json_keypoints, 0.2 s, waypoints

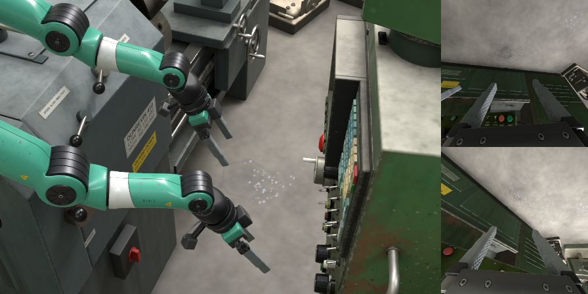R 553 -289 995, 49 -8 -87, -5 99 -12, 80. L 560 -27 1054, 43 -17 -89, 37 93 0, 80. Base. Camera 294 -929 1988, 19 68 -70, 96 -27 0
{"right": {"points": [493.9, -279.1, 1098.9, 555.4, -338.3, 1000.9, 550.8, -239.2, 989.1]}, "left": {"points": [509.0, -6.3, 1160.5, 578.7, 19.9, 1053.9, 541.6, -73.0, 1053.7]}, "base": [0.0, 0.0, 0.000]}

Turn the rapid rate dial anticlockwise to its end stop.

{"right": {"points": [493.9, -279.1, 1071.9, 555.4, -338.3, 973.9, 550.8, -239.2, 962.1]}, "left": {"points": [509.0, -6.3, 1132.5, 578.7, 19.9, 1025.9, 541.6, -73.0, 1025.7]}}
